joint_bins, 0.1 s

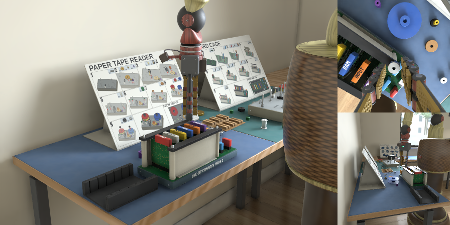R joints -19 21 45 100 -1 14 167, 457 149 146, 1 0 -100, 54 -84 0, 30. Torso joints 364. Base. Camera -224 1118 538, 59 -74 -32, -79 -62 -1

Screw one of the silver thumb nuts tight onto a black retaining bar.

128 128 128 128 128 128 105 73 128 128 128 128
